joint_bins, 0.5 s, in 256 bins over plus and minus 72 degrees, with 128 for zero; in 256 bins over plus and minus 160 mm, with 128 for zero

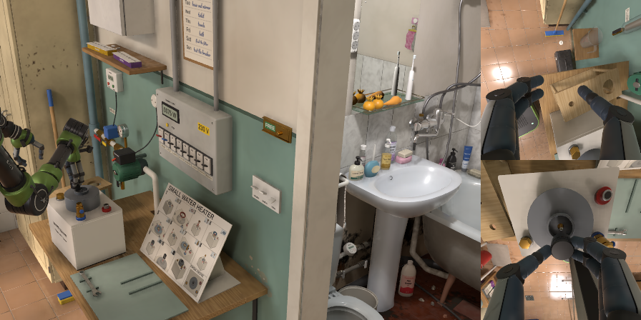R joints -30 22 92 31 -88 133, 529 99 313, 0 0 -100, -12 -99 0, 27, tips 0 -21 145, 12 23 146, -12 22 146. L joints 34 3 110 38 -73 118, 536 442 297, 31 15 -94, 88 -43 22, 52, tips 0 35 146, 12 -34 147, -12 -34 146. Torso joints 841. Base. Camera -408 -1610 1207, 68 62 -40, 67 -74 1

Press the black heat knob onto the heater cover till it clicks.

129 130 124 128 129 126 24 128 128 128 128 128 128 128 128 128 128 128 128 128 128 128 106 128 128 128 128 128 128 128 128 128 128 128 128 128
